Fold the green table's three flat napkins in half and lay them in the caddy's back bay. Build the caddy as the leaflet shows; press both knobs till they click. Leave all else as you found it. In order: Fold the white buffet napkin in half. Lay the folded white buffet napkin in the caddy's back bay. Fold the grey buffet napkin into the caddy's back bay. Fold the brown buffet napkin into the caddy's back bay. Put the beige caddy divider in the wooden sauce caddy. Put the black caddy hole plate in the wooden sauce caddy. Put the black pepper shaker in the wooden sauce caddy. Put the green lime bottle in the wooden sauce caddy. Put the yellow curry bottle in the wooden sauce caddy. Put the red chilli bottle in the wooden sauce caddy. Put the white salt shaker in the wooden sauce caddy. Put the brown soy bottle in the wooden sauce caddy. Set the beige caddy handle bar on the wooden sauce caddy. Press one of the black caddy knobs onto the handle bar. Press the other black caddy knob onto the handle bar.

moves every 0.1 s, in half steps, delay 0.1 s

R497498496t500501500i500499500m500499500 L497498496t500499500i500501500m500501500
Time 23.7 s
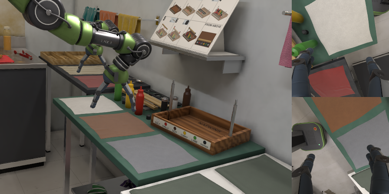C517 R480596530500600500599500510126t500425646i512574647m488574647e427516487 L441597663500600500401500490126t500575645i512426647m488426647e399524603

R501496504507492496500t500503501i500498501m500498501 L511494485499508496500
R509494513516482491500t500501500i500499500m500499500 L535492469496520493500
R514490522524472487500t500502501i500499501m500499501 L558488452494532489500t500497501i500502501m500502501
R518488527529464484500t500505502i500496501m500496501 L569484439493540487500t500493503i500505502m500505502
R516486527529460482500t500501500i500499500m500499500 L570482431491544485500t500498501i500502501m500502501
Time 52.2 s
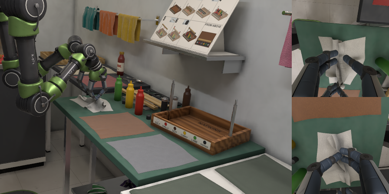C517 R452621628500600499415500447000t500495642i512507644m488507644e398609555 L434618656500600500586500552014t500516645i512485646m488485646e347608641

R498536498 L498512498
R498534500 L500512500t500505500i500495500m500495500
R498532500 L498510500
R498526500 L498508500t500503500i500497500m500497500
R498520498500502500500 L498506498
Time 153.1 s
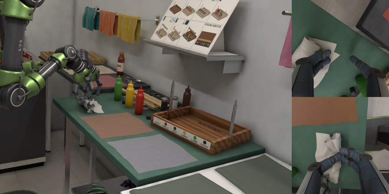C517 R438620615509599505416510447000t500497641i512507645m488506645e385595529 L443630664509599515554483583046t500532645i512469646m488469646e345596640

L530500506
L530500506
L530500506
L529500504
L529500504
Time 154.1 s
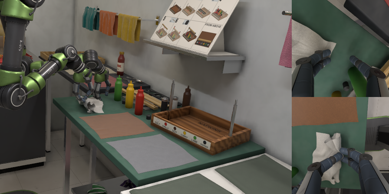C517 R438620615509599505416510447000t500497641i512507645m488506645e385595529 L454630666509598515554483583047t500532645i512468647m488469647e356594641

L521498504
hold
hold
hold
hold
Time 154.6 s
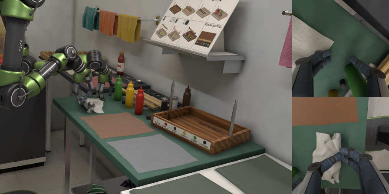C517 R438620615509599505416510447000t500497641i512507645m488506645e384595529 L459630667509598515554482583046t500532645i512469646m488469646e359593641

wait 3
L498500498
L498498498
R500500498502500498500 L498492498
R499504496 L498482498
R499510494501500496500 L498468498
R500516490503500495500 L493456497500502500500
R500518490 L482456491498508500500t500496499i500502500m500502500
R500516490 L470464483496512503500t500499500i500501500
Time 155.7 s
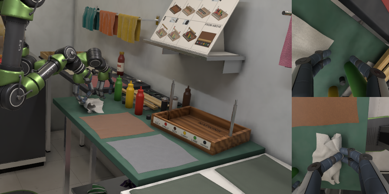C517 R439622615510599506416512447000t500497641i512507645m488506645e384594527 L459626667510598515554482582046t500532645i512469646m488469646e360593641

R500514492502500498500 L458474476495516503500t500497500i500502500
R500510492 L454482472495518503500t500500501
R501508494 L449488471495520505500t500498500m500501500
R499506496 L449490471495522505500t500500501
R499506496 L449492469495522505500t500499500
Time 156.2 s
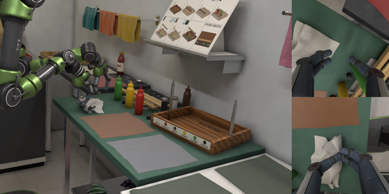C517 R439624613512599507416514448000t500497641i512507645m488506645e382594524 L452621663509599511562485577042t500530646i512471646m488471646e354595641

R499508496 L449494469495522505500i500501501m500501501
R499508494 L449496469495524505500
R499508494 L449500469495524505500i500501500m500501500
R499508494 L449500469495526505500m500501500
R501508496 L449502469495526505500t500499500i500501500
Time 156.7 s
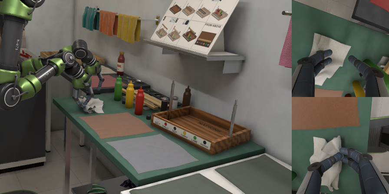C517 R439626612512599507416514448000t500497641i512507645m488506645e381593523 L444620658507599507572489568040t500529646i512472647m488472647e345596640

R501508496 L449504469495526505500m500501500
R501506496 L451506469495526505500
R499506496 L454506472497526505500
L458506476497524505500i500501500m500501500
R500504498 L467506480498520502500
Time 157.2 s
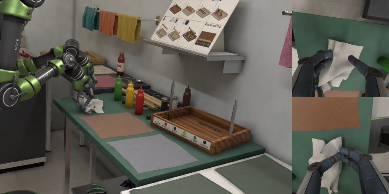C517 R440628611512599507416514447000t500497641i512507645m488506645e381593523 L433621651505600503584494554038t500528646i512473647m488473647e335597640

R500502498 L476506484498514502500
hold
L491502496
hold
hold
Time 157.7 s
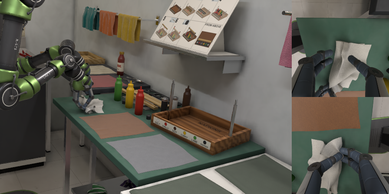C517 R440628611512599507416514447000t500497641i512507645m488506645e380593522 L429622649503600502589496546038t500528646i512473647m488473647e330597640

hold
L491502496500506500500
L484504493500508498500
L478510490500508498500
L476512491
L482516493
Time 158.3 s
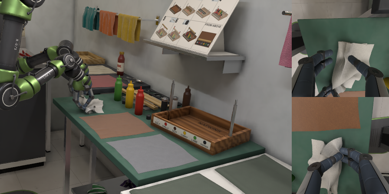C517 R440628611512599507416514448000t500497641i512507645m488506645e380593522 L427623648504600502590496543038t500528646i512473647m488473647e328597640

L491516496500502500500
L498518500
L507518503
L509520506
L513518506
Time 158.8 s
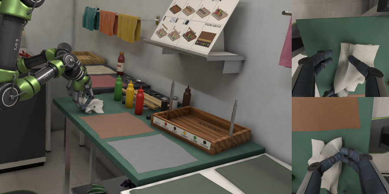C517 R440628611512599507416514448000t500497641i512507645m488506645e380593522 L426626648504600501591496542038t500528646i512473647m488473647e325596640

L514518507
L513516506
L511514506
L509512502
hold
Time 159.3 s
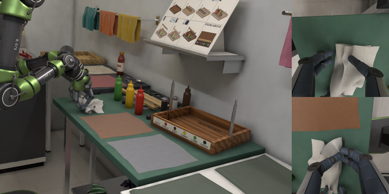C517 R440628611512599507416514448000t500497641i512507645m488506645e380593522 L428630649504600501591496542038t500528646i512473647m488473647e327597640

hold
L500500500
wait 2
L498500500
L498502500
L498506500
L498508500
